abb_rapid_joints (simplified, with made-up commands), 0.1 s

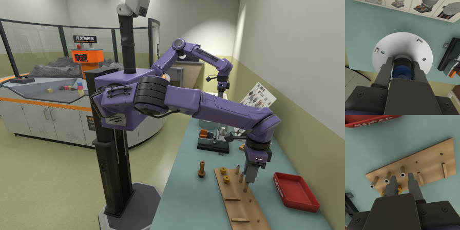R joints 114 31 46 66 -32 -86 47, 626 -276 86, 0 0 -100, 1 -100 0, 26. L joints 149 34 24 96 -21 -82 49, 521 282 180, 0 0 -100, 0 -100 0, 43. Torso joints 724. Base. Camera 466 -782 507, -22 89 -40, 97 24 2
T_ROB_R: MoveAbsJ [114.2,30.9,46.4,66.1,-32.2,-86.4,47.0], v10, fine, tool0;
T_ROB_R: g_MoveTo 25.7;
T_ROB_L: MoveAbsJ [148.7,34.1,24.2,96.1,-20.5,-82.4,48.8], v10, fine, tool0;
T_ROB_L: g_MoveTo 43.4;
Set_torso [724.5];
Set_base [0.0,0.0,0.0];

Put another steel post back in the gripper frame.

T_ROB_R: MoveAbsJ [112.2,30.4,45.8,65.9,-33.6,-83.5,46.0], v100, fine, tool0;
T_ROB_L: MoveAbsJ [148.8,34.2,24.3,96.1,-20.4,-82.5,48.9], v20, fine, tool0;
T_ROB_L: g_MoveTo 33.3;
